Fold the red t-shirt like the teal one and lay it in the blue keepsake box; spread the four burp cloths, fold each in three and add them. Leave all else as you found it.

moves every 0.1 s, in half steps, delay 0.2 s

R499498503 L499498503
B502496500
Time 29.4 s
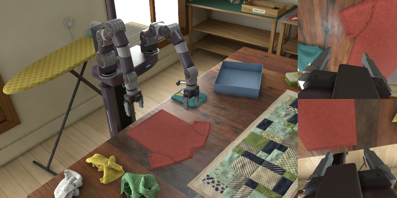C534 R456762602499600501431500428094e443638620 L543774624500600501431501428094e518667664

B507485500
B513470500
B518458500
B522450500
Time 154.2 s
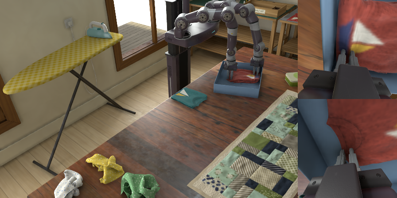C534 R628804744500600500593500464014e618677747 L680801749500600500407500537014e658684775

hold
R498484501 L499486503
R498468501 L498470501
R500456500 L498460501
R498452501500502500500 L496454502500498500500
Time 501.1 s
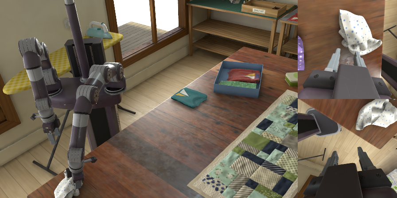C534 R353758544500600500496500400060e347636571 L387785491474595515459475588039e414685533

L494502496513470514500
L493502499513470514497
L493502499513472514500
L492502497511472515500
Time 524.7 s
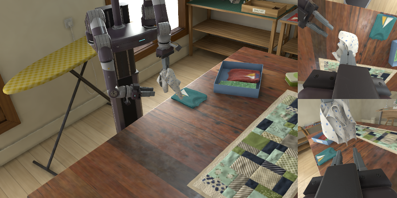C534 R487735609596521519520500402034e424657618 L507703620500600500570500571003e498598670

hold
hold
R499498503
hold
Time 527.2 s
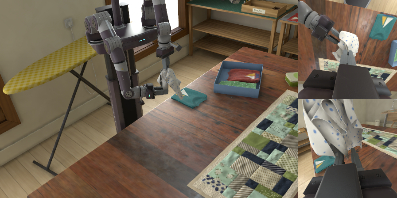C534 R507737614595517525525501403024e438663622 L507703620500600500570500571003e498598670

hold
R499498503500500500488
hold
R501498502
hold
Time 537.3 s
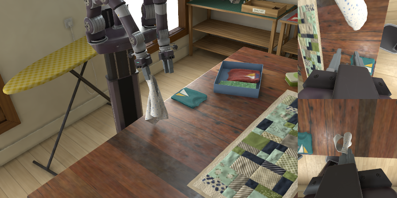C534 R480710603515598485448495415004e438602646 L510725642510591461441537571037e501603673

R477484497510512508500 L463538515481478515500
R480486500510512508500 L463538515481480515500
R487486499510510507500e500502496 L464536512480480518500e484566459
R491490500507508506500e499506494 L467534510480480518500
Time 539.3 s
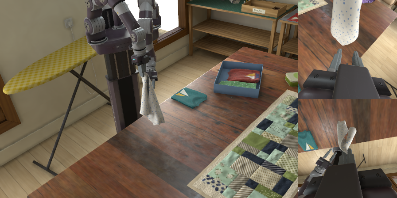C534 R474703602501600500431500428004e438602643 L478755639491564424401500511034e481654660

hold
hold
hold
R499498503
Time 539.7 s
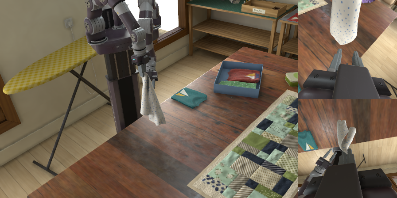C534 R474703602500600500431500428004e438602643 L478755639491564424401500512034e481654660

hold
hold
hold
hold
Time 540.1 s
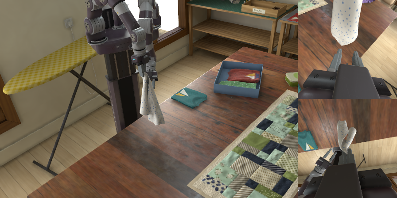C534 R474703602500600500431500428004e438602643 L478755639491564424401500512034e481654660

hold
hold
hold
hold
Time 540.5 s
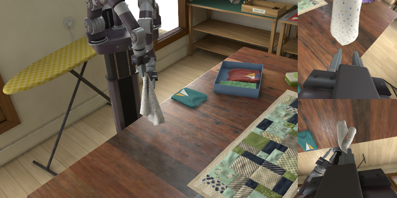C534 R474703602500600500431500428004e438602643 L478755639491564424401500512034e481654660

hold
hold
hold
hold
hold
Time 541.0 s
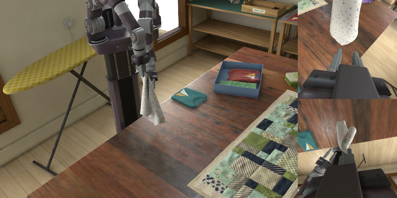C534 R474703602500600500431500428004e438602643 L478755639491564424401500512034e481654660

hold
hold
hold
hold
hold
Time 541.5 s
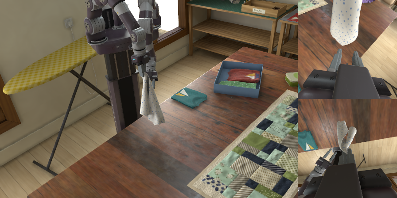C534 R474703602500600500431500428004e438602643 L478755639491564424401500512034e481654660

hold
hold
hold
hold
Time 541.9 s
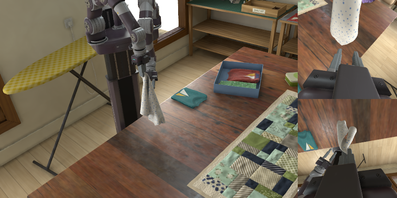C534 R474703602500600500431500428004e438602643 L478755639491564424401500512034e481654660

hold
hold
hold
hold
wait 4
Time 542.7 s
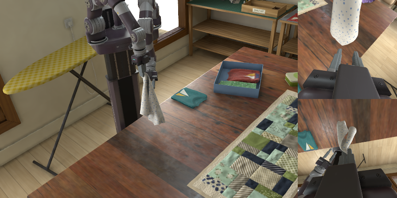C534 R474703602500600500431500428004e438602643 L478755639491564424401500512034e481654660

hold
hold
hold
hold
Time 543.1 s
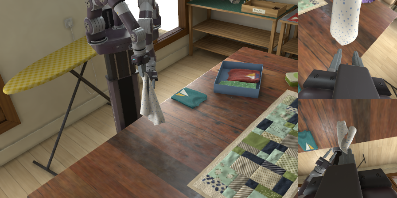C534 R474703602500600500431500428004e438602643 L478755639491564424401500512034e481654660

hold
hold
hold
hold
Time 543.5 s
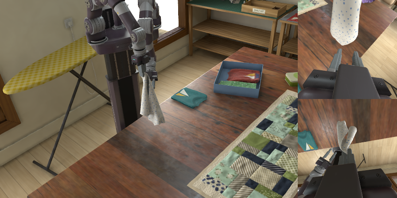C534 R474703602500600500431500428004e438602643 L478755639491564424401500512034e481654660

hold
hold
hold
hold
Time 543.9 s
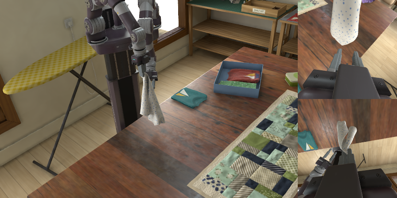C534 R474703602500600500431500428004e438602643 L478755639491564424401500512034e481654660

hold
hold
hold
hold
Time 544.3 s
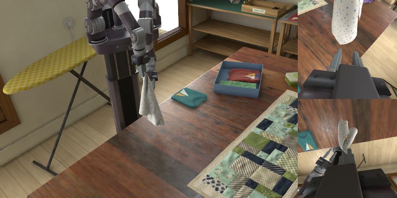C534 R474703602500600500431500428004e438602643 L478755639491564424401500512034e481654660

hold
hold
hold
hold
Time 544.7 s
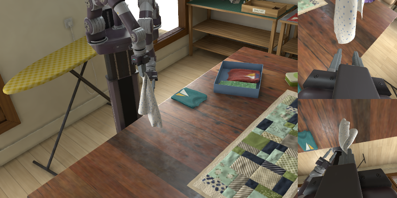C534 R474703602500600500431500428004e438602643 L478755639491564424401500512034e481654660

hold
hold
hold
hold
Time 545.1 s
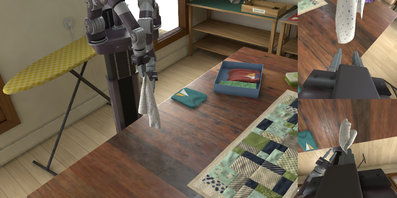C534 R474703602500600500431500428004e438602643 L478755639491564424401500512034e481654660

hold
hold
hold
hold
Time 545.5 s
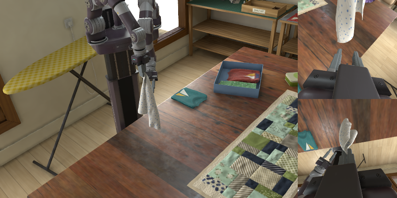C534 R474703602500600500431500428004e438602643 L478755639491564424401500512034e481654660

hold
hold
hold
hold
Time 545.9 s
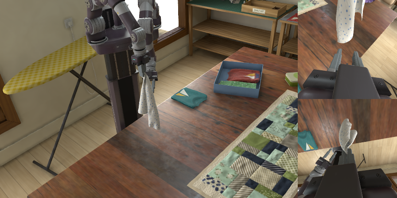C534 R474703602501600500431500428004e438602643 L478755639491564424401500512034e481654660

hold
hold
hold
hold
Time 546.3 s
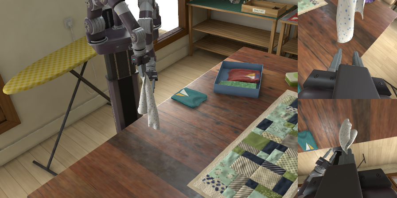C534 R474703602500600500431500428004e438602643 L478755639491564424401500512034e481654660

hold
hold
hold
hold
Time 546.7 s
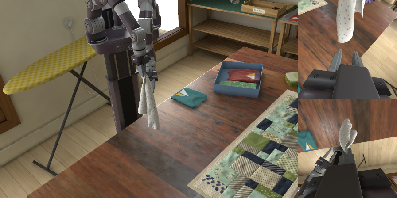C534 R474703602500600500431500428004e438602643 L478755639491564424401500512034e481654660

hold
hold
hold
hold
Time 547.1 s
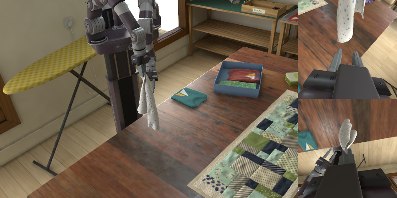C534 R474703602500600500431500428004e438602643 L478755639491564424401500512034e481654660

hold
hold
hold
hold
